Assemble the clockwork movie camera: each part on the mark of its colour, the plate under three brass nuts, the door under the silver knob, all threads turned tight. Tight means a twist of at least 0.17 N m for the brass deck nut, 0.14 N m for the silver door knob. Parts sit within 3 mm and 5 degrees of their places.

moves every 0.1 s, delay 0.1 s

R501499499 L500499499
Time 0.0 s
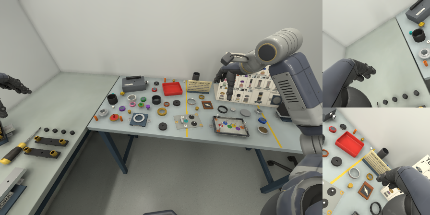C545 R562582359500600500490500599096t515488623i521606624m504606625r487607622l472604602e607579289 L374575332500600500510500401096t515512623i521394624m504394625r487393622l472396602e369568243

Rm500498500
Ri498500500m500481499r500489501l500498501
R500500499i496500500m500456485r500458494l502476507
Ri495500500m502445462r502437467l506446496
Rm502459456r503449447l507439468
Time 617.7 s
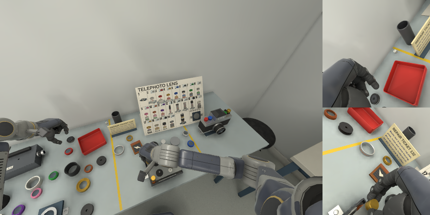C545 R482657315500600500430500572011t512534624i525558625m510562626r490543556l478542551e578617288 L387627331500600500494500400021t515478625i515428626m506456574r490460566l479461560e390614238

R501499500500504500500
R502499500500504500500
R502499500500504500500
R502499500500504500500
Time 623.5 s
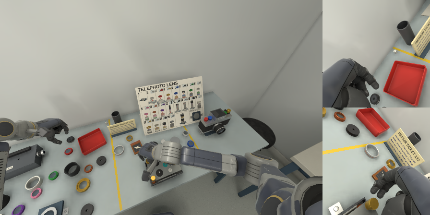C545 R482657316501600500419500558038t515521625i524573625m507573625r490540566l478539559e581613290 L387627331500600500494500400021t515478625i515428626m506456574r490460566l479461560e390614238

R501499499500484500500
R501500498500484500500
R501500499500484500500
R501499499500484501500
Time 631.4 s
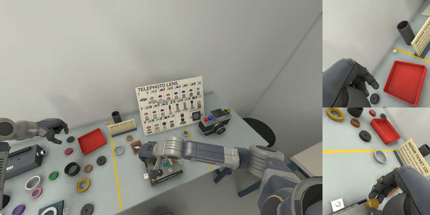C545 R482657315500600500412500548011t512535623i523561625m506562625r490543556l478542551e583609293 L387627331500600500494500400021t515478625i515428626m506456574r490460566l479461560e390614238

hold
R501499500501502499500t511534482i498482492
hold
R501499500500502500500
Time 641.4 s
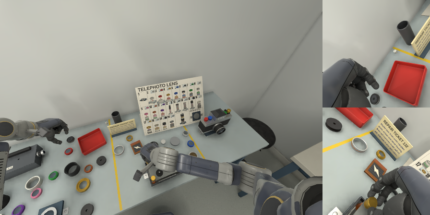C545 R483657316500600500440500580009t514536624i526562626m505557623r490543556l478542551e575621284 L387627331500600500494500400021t515478625i515428626m506456574r490460566l479461560e390614238

R501499499500504500500
R500499499500504500500
R500499499500503500500i494478491m500490495
R500499499500503500500
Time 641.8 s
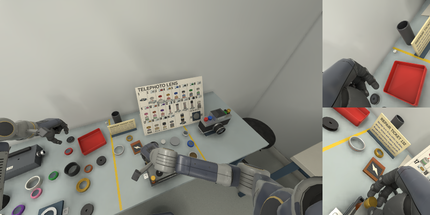C545 R483657316500600500445500583008t513536624i526562626m505555623r490543556l478542551e574622283 L387627331500600500494500400021t515478625i515428626m506456574r490460566l479461560e390614238

R500499499500504500500
R500499499500504500500
R500499499500504500500
R501499499501504500500
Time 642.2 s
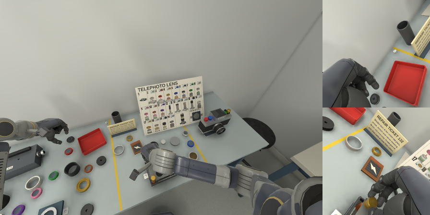C545 R482657315500600500449500586008t512536623i525563626m505555623r490543556l478542551e572623282 L387627331500600500494500400021t515478625i515428626m506456574r490460566l479461560e390614238

R501499499501504500500
R501499499500504500500
R500499500500504500500t508528487i496481493m501493497
R500499500500504500500t508524490i496483494m501495498
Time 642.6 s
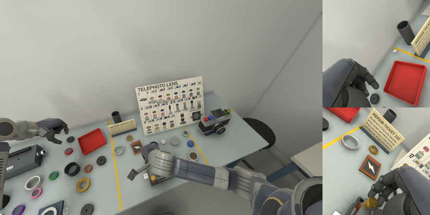C545 R483657315500600500454500589007t511537623i525563626m505555623r490543556l478542551e571624281 L387627331500600500494500400021t515478625i515428626m506456574r490460566l479461560e390614238

R501499499500504500500t508526488m501494497
R500499499500503500500t508530486i495481493m500491496
R500499499500503500500t509533483i495479491m499489494
R500499499500504500500t509534482i495478491m499488494
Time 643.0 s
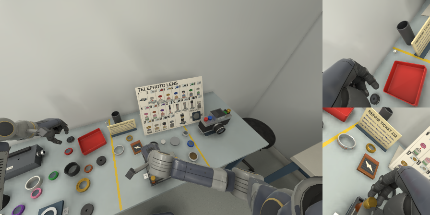C545 R483657316500600500459500591008t512537623i525563626m506556623r490543556l478542551e569625280 L387627331500600500494500400021t515478625i515428626m506456574r490460566l479461560e390614238

R500499499500504500500t510534482
R500499499500504500500m501490495
R501499500500504500500
R500499499500504500500
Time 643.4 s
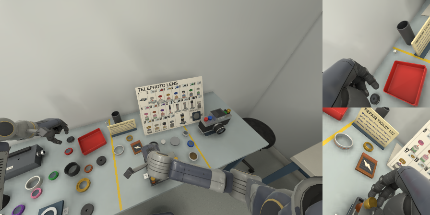C545 R483657316500600500465500594007t511537623i525563626m506555623r490543556l478542551e568626280 L387627331500600500494500400021t515478625i515428626m506456574r490460566l479461560e390614238

R499499498500504500500
R498499497500504500500t514531484i496474489m499490495
R498499497500503500500
R497500496499503500500t510530484i498477491
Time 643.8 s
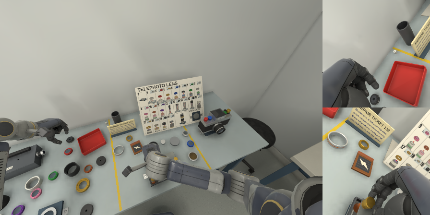C545 R483657317500600501472499596000t510544621i521559625m508553622r490543556l478542551e566626279 L387627331500600500494500400021t515478625i515428626m506456574r490460566l479461560e390614238

R497502493499503500500
Rt507526485m496485493
Rt505522488i495488495m495486493
R498504489498499500500t505517492i494492498m496487495r500500501l500500501
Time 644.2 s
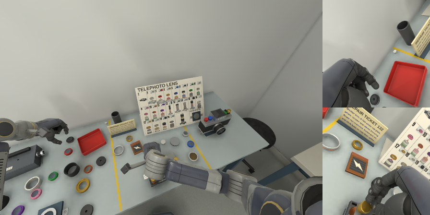C545 R483656317500600502476498597000t513549620i527550623m510556624r490543556l478542551e565627278 L387627330500600500494500400021t515478625i515428626m506456574r490460566l479461560e390614237

Rt505517491i495493497r500499501
Ri496490496m500487494
Rt503512494i497491496m498490494r500499501l501499501
Rt501495501i500502499m499500498r500500503l501498503
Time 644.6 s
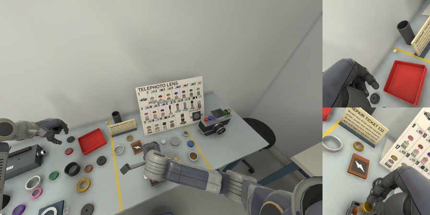C545 R483655317499600502476498597000t515552619i524552624m506555624r490542557l478542551e565627279 L387627331500600500494500400021t515478625i515428626m506456574r490460566l479461560e391614238

Rt500476505i501514501m501514501r500499504l501498505
Rt501469505i501516501m501516501r500498507l500499504
Rt501468506i501519502m500515501
Rt500468506i499512501r500499505l500500502
